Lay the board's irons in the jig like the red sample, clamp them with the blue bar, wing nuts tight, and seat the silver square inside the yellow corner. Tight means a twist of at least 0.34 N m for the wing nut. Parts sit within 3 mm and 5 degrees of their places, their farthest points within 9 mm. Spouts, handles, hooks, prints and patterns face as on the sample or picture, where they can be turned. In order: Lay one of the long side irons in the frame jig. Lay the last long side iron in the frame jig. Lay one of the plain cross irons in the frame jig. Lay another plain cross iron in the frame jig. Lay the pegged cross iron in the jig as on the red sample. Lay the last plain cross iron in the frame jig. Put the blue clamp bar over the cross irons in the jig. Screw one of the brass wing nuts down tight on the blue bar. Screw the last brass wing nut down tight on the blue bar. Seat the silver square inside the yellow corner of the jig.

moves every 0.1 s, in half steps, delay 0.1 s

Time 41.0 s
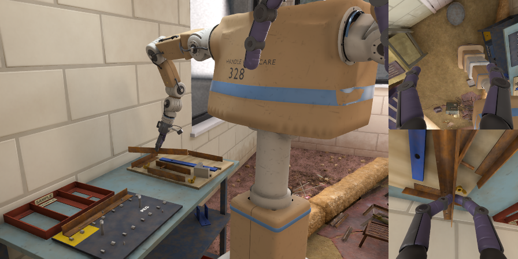C514 R452609586465593507483501401000t500494645i500507646e465493564 L529500325500600500436500577126t500575646i500426647e574435357

R437494417498472500500
R445496414500470500500
R451496412500470500500e500490500
R457494407500472502500
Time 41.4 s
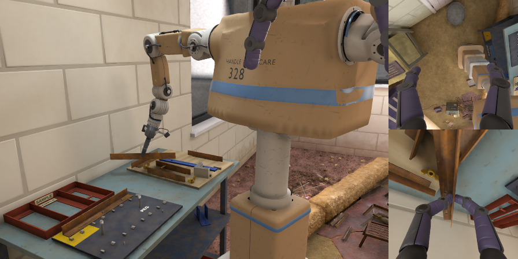C514 R439609567465594499505500400000t500494645i500507646e463488563 L529500325500600500436500577126t500575646i500426647e574435357

R463494402500470502500
R475496403500470500500
R480494396498468500500
R490494396498470500500
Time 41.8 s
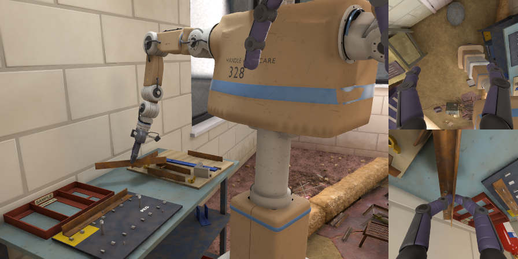C514 R431609545466593491527500404000t500494645i500507646e463488562 L529500325500600500436500577126t500575646i500426647e575435356

R498494396498470500500
R507496398500470500500
R513496399500472500500
R521494397500472500500
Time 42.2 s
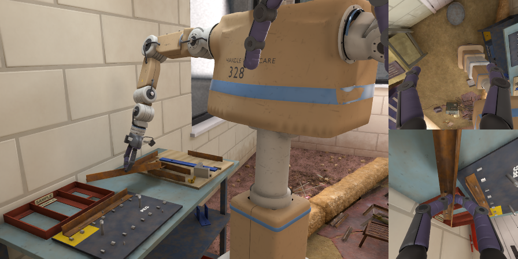C514 R431609522469593483549500413000t500494645i500507646e462492561 L529500325500600500436500577126t500575646i500426647e575435357

R528494400500472500500
R536496400498472500500
R540496399498474500500
R545494402500476500500
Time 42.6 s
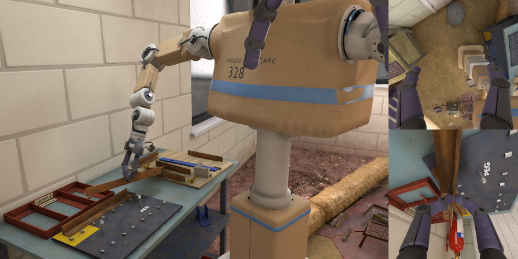C514 R437609500473593476566500425000t500494645i500507646e460502558 L529500324500600500436500577126t500575646i500426647e575435357

R547494406500476500500
R552496407500476500500
R556496408500478500500
R559496412498478500500
